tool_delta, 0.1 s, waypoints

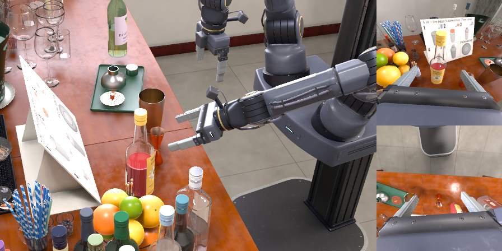R 116 972 1507, 0 100 0, 45 0 -89, 110. L 30 1037 1283, -86 50 12, 14 0 99, 110. Base. Camera 1294, 3 62 78, 100 -6 0

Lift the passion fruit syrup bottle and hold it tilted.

R500499500500500500500 L498500503500500500500 B500500501
